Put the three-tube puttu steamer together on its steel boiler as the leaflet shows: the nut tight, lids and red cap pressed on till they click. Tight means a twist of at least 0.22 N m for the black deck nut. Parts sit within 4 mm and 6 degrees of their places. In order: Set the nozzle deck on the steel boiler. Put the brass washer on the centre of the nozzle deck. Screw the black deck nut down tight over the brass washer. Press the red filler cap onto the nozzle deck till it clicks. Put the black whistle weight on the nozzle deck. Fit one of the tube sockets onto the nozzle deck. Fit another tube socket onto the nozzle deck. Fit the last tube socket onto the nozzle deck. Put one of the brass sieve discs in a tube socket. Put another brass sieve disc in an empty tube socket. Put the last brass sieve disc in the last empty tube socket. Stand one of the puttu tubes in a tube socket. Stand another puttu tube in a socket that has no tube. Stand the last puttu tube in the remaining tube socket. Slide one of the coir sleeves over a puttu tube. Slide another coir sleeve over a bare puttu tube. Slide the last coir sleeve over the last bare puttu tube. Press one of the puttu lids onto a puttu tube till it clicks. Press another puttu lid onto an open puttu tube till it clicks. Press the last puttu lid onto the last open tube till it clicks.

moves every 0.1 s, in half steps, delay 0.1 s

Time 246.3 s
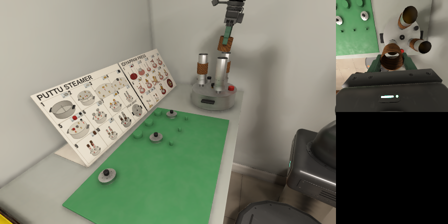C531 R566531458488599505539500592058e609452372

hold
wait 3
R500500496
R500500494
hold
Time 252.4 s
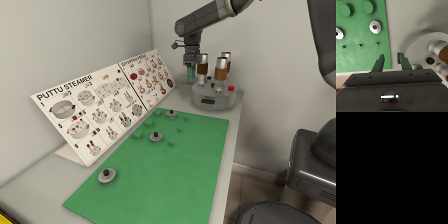C531 R526570445501600500539500592043e577469382

R437572475
R437570477499500503496
R440566478
R447560480500500500500
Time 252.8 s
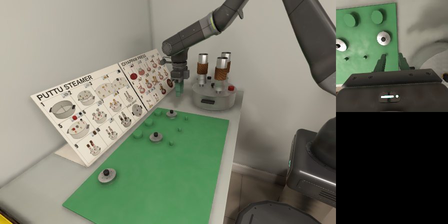C531 R511586440500600500540500592035e564479384

R464546484
R479532491
R492516497
hold
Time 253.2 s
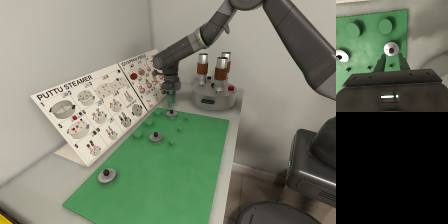C531 R500599436501600500540500592035e556487385

hold
R502498499
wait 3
R503498501
hold
hold
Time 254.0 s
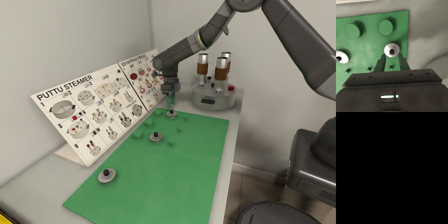C531 R500600436500600500540500592035e556487385

hold
R502512499
R501528497
R501536497
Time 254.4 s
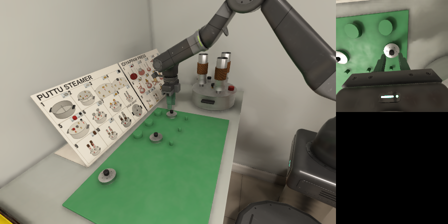C531 R500602436500600500540500592035e555488385

R502536499
R502530499
R502522499
hold
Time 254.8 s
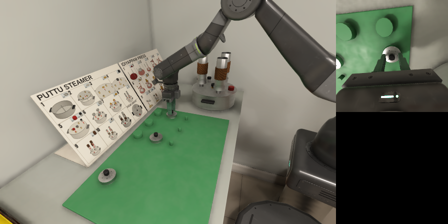C531 R500610436501600500540500592035e553492387

R502500499
R502498499501500502465
hold
R502498499500500500500
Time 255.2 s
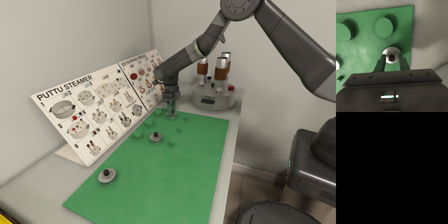C531 R500610436500600500540500592035e552492387

hold
hold
hold
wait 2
R502476499
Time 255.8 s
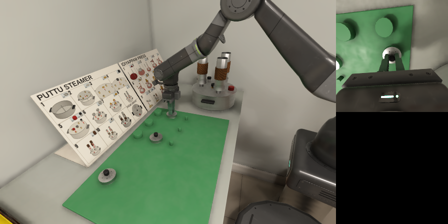C531 R500610436500600500540500592016e552492387

R502448499
R502420499
R502402499
R508394503
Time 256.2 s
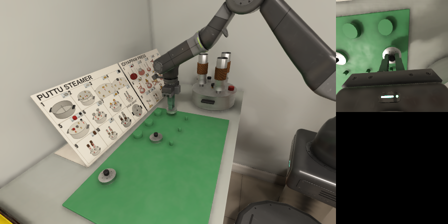C531 R500600436500600500539500592016e556487385

R516394509
R528398517500500500500
R539404523501500502500
R554414533
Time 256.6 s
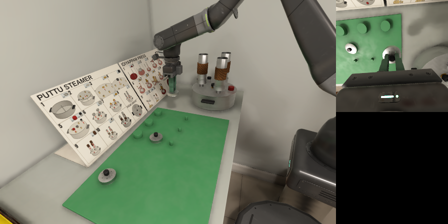C531 R503577438500600500539500592016e565477381

R565426541501500502500
R574438546501500504500
R579446548501500504500
R580452550501500504500
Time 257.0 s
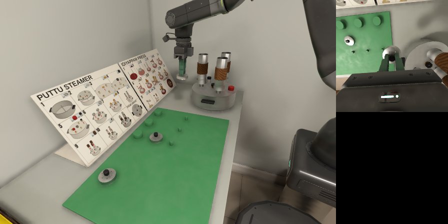C531 R515562445497600501539500592016e577468382

R581454552503500503500
R582454551503500503500
R582454551
R582454551501500504500
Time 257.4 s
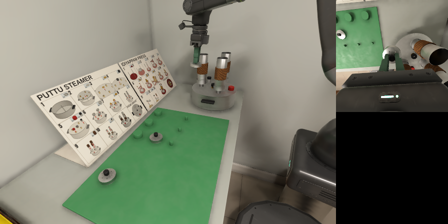C531 R535550458494600503539500592016e588463384

R582454551501500504500
R582454550503500503500
R582454550503500503500
R582454551
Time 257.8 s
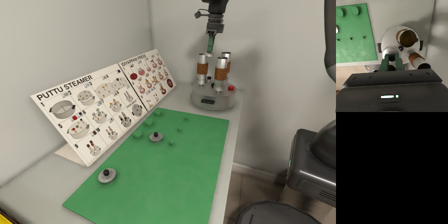C531 R553540470491600504539500592016e597461386

R581454552501500504500
R574460546501500504500
R569468539
R553490531503500501500
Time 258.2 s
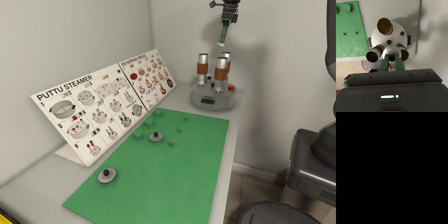C531 R568532481488599504539500592016e604461391

R537514522
R519528510
R507530502
R501518497
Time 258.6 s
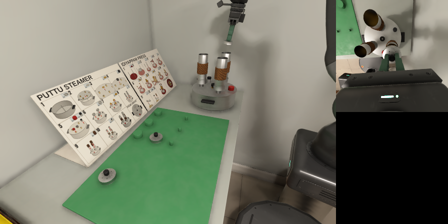C531 R579533488488599505539500592016e607462394

hold
hold
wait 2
R500498496
R500496494
